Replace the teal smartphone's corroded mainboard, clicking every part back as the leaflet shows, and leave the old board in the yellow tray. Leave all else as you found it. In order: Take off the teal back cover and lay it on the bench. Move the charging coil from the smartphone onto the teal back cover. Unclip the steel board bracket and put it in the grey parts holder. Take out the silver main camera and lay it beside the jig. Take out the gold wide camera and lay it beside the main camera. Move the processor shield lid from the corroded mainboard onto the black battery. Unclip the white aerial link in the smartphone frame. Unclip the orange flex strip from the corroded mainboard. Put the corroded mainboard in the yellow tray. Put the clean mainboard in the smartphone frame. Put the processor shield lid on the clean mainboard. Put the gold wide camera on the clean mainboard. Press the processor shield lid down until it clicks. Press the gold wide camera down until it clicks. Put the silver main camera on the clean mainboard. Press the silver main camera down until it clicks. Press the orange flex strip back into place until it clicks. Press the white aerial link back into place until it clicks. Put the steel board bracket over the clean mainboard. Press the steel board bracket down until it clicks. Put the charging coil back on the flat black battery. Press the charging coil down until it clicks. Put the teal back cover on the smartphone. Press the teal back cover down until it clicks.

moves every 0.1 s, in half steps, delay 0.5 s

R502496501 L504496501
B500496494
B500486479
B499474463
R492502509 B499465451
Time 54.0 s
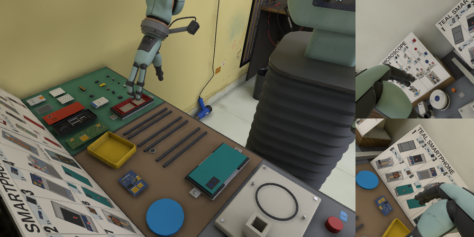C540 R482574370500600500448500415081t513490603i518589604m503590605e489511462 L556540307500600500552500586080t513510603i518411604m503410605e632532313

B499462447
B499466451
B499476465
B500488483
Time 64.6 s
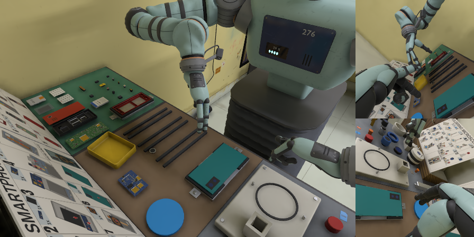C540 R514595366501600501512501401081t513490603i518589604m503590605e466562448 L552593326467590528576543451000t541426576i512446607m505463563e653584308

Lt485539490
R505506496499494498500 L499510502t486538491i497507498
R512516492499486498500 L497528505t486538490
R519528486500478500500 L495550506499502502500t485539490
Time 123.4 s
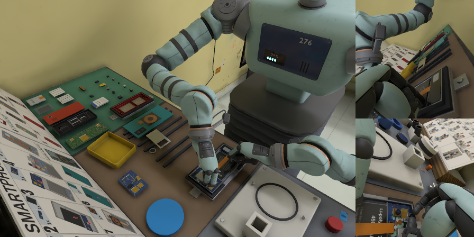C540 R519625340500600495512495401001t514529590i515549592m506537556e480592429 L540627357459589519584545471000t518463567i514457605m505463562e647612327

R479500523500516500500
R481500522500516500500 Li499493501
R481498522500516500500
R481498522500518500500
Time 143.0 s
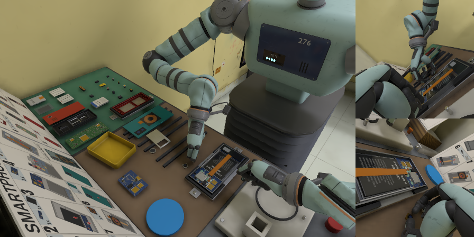C540 R513630365499600495469495405003t515528591i516551592m506537560e478597450 L542618336467588533570547446000t518463567i514460604m505463562e643596311

R493478475500508500500
R497488490500504500500
R500496500
hold
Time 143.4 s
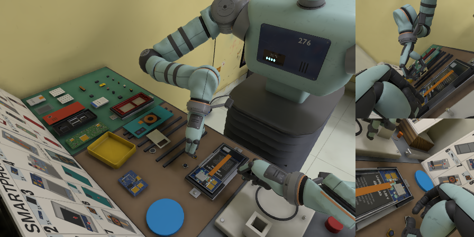C540 R511620358499600497461496408002t515529590i515551592m506536562e477592440 L542618335467588533570547446000t518463567i514460604m505463562e643595311

hold
Rt500499501i500501501 L501496502
Rt500494507i498509509
Rt499479514i497523514
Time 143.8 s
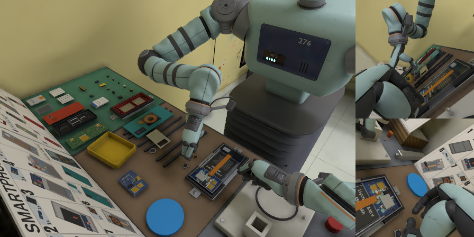C540 R510618354499600497457497410002t515529590i515551592m506536562e477590436 L542618335467588534570547446000t518463567i514460604m505463562e643595311

Rt499469513i498532510
Rt500468506i500528503
Rt499479500i501517498
Rt499489498
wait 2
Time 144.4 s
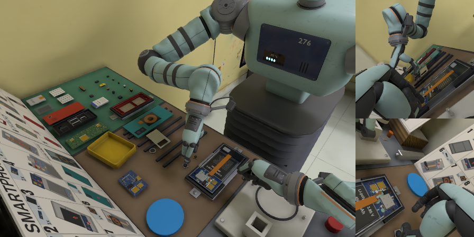C540 R510618354499600497457497410022t515517601i512566604m506537562e477591436 L542617335467588534570547446000t518463567i514460604m505463562e643595311

hold
R504498499500504500500t500505501i500490501
R507498494500506500500t500511501i500484501
R509498493500508500500t500512501i500485501
R509500493500508500500t500513500i500487500
R507500494500508500500t499512500i500487500
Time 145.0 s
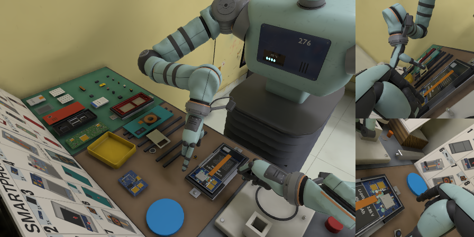C540 R510618354499600497457497410060t513490603i513589604m506537562e477591436 L542617335467588534570547446000t518463567i514460604m505463562e643595311

R507500494500506500500t500512500i500488500
R509500493500506500500t500512500i500488500
R509498493500508500500t500510500i500490500
R509498493500508500500t500509500i500495500
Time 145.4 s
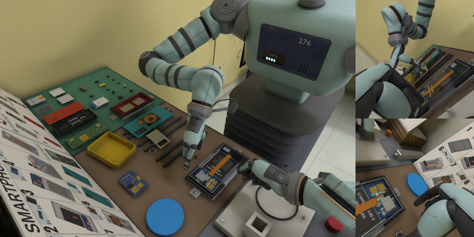C540 R511618353499600497453497412042t513500605i513574605m506537562e478591433 L542617335467588534570547446000t518463567i514460604m505463562e643595311

R507498494498508501500t500509500i500496500
R507500494498508501500t500507499i501491498m500500499
R507500494500506500500t500501500i500498500m499500500
R507498494500506500500t500502500i500498500
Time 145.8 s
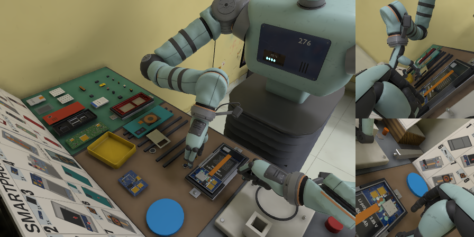C540 R512619351499600498449497414023t513512605i513561605m506537562e480592431 L542617335467588534570547446000t518463567i514460604m505463562e643595311

R509498493500508500500t501515496i502488496m500500499
R509500493500508500500t500501500i500502500m500500501
R507500494500506500500t499499500
R503498497500504500500t499494502m500500501
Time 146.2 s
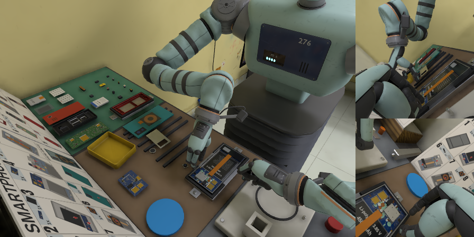C540 R514619349499600497444497417009t513523605i513553605m506537562e482593427 L542617335467588534570547446000t518463567i514460604m505463562e643595311

Ri499504501
hold
hold
L486502517501504502500
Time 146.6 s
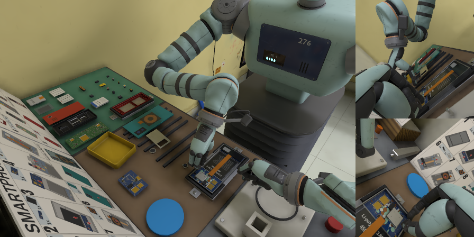C540 R515620347499600498439497421000t513530603i514547604m505536562e484594423 L542617335467588534570547446000t518463567i514460604m505463562e643595311

L467508530501508502500
L450514544501510502500
L444518552501510504500
L459524539501508504500
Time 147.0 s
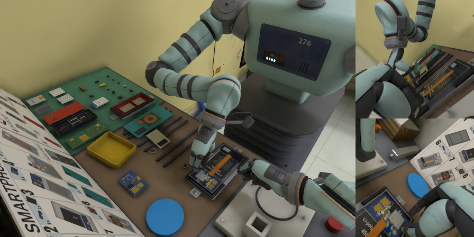C540 R515620347499600498438497422007t512525605i513553605m505537563e484594423 L542617335467588534570547446000t518463567i514460604m505463562e643595311

L479528523501504502500
L495522510
R502498501 L501514502
R503504497503504497500 L501510502
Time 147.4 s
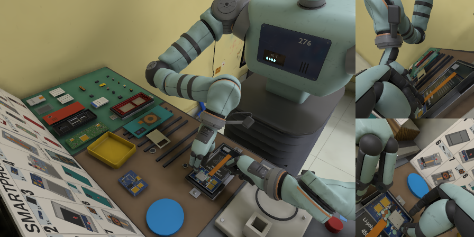C540 R515620347499600498438497422007t512525605i513553605m505537563e484594423 L534620343468587537566548442000t518463567i514460604m505463562e635599312

R505512494509510493500 L501510502i500499500
R504516493510512493500 L501514502
R502514491509510493500 L501518502i500499501
R501508496505506494500 L499520502i500497501
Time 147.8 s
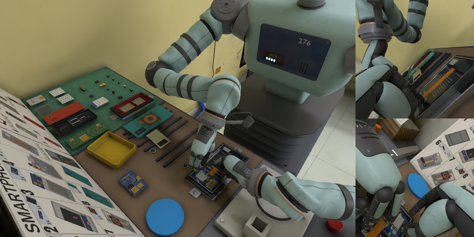C540 R515620347499600498438497422007t512525605i513553605m505537563e484594423 L529626347468587538563550441000t518463567i514460604m505463562e629604315

Li500503499
hold
hold
Li501505499
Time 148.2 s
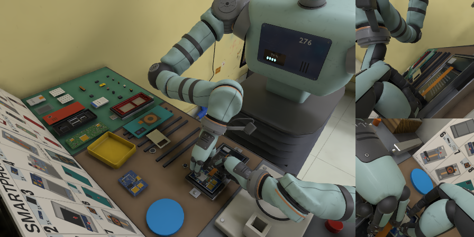C540 R517624345504600504432506427007t512525605i513553605m505537563e487595420 L530627346467586538563550441000t518463567i514458605m505463562e629604316

L497518505
R493498498
hold
Li501505498
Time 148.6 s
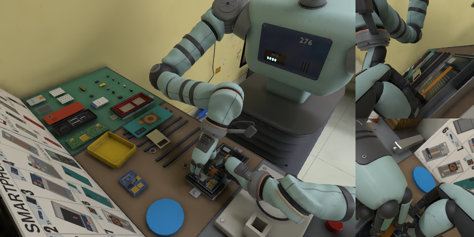C540 R517624345505600505432507427007t512525605i513553605m505537563e487595419 L530627346467586539563551441000t518463567i514457605m505463562e629604316

hold
Li501506498
Li500504498
R499502502
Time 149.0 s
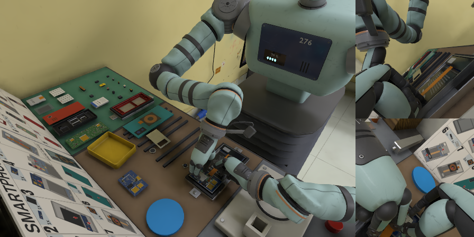C540 R516624345505600505432507427007t512525605i513553605m505537563e487595419 L530627346467586539563551441000t518463567i514458605m505463562e629605316

R499506502 Li501505498
R498506501 Li500504498
R500506500
R502502501 Li500503499
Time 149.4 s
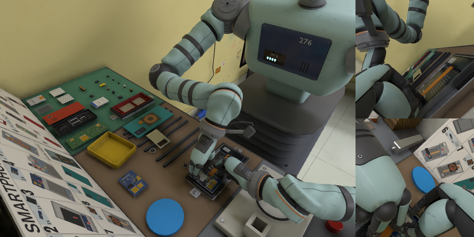C540 R516624345505600505432507427007t512525605i513553605m505537563e487595419 L530627346467586539563551441000t518463567i514458605m505463562e629605316

R504500505
R504500505
R504500505
R504500505
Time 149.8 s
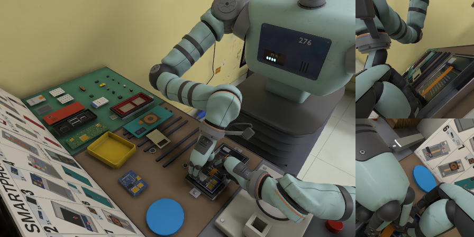C540 R516626345505600505432507427007t512525605i513553605m505537563e487596420 L529627347467586538563551441000t518463567i514460604m505463562e629605316

R504500505
R504498505i500497500
R504498505
Ri500496500
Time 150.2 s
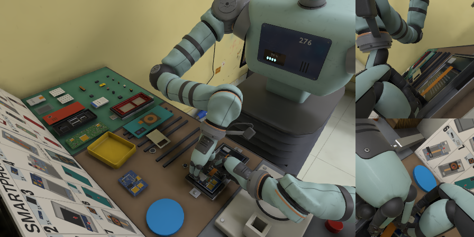C540 R517626345505600505432507427008t512525605i513555605m505537563e488596420 L530627346467586538563551441000t518463567i514459605m505463562e629605316

Ri501495499
hold
Ri501494499
Ri501494498
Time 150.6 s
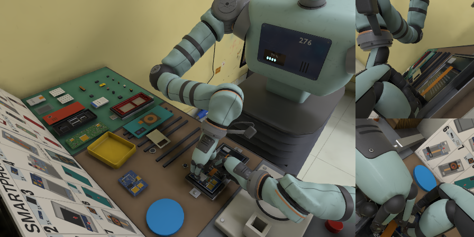C540 R517625346505600505432507427009t512525605i512556606m505537563e488596420 L530627346467586538563551441000t518463567i514459605m505463562e629605316

R501500504i501493498
R501498504
Ri501492498
hold
Ri501492498
Ri501491498
hold
R501498502 L499514502
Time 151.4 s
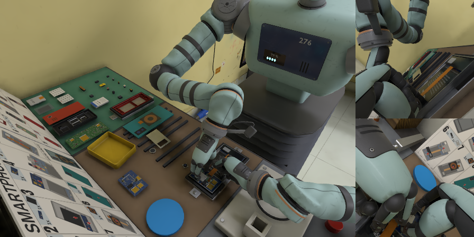C540 R517625346504600505432507427008t512525605i513556606m505536563e488596420 L530627346467586538563551441000t518463567i514459605m505463562e629605316

R500496500i501490497 L499510502
R498492499 L499508502i501504498
R498490499 L499504502
R498486501497496503500 L501502502
R497482505493494506500i499504501 L502498501i500503499
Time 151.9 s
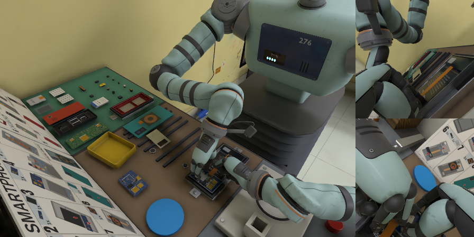C540 R517625346504600505432507427008t512525605i513555606m505536563e487596420 L530627346467586538563551441000t518463567i514459605m505463562e629604316

R498482507491490507500i499507502 L502496501i500503499
R498484507490488509500 L502492501i500503499
R498488507493492506500 L509478495
L519466486500496500500i500501500
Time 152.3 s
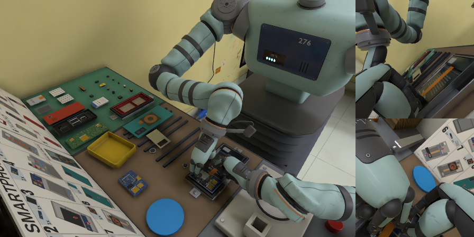C540 R517624345505600505432507427004t512525605i514547603m505536563e487595420 L529627347467586538563550441000t518463567i515461604m505463562e629604315

L537466471498492499500i500499500
L552472458497490497500
L549478459497492497500i499496501
L537484471499494496500
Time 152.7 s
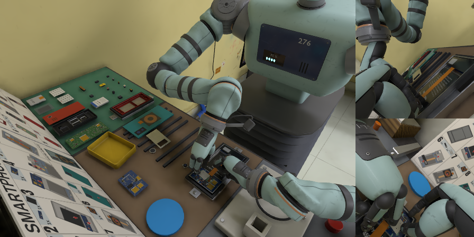C540 R516621346499600499437499423006t512525605i513552605m505537563e485595422 L529626347468587538563550441000t518463568i515463604m505463562e629604315

L521490486499496498500
Li499496501
hold
Li500499501
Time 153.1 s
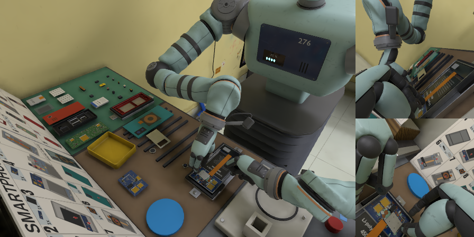C540 R515620346499600498438498422007t512525605i513553605m505537563e485595423 L537619340467588535567548443000t518464568i515463603m505463562e638598312

hold
Li500499500
R503498503 Li500499501
R505498503
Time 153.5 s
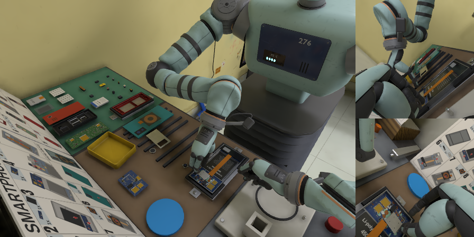C540 R515620346499600498438498422007t512525605i513553605m505537563e485595423 L542617335467588533569547445000t518464568i515462604m505463562e643595311

R503498503
hold
hold
R505506503500512500500
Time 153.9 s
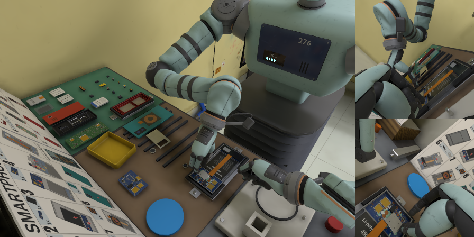C540 R516620346499600498438498422007t512525605i513553605m505537563e485595423 L542617336467588533569547445000t518463567i515461604m505463562e643596311

R509516504500524500500
R509516502500526500500
R505514503500520500500
R503512503500510500500
R501510504
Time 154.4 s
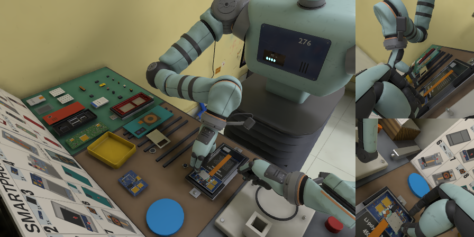C540 R516621346499600498437498423007t512525605i513553605m505537563e486596422 L542617336467588533569547445000t518463567i515462604m505463562e643596311

hold
hold
R501500502t500502500i500499501
Ri500497501
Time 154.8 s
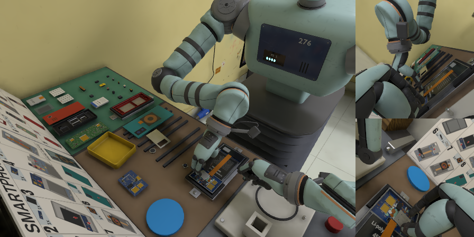C540 R518625346499600499425498434007t512525605i513553605m505537563e490599420 L542617335467588533569547445000t518463567i515462604m505463562e643596311

Ri500496500
Ri500493500
Ri501492499
Ri501492499
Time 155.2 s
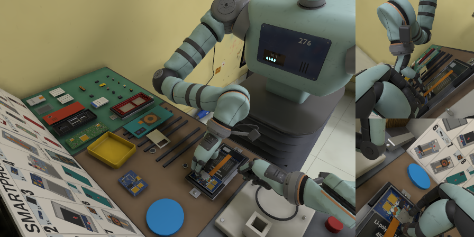C540 R518626347499600499425498434007t512525605i513553605m505537563e490599420 L542617336467588533569547445000t518463567i515462604m505463562e643596311

Rt501505499i501494498
Rt501509498i502491497m500500498
Rt501510497m500500497
hold
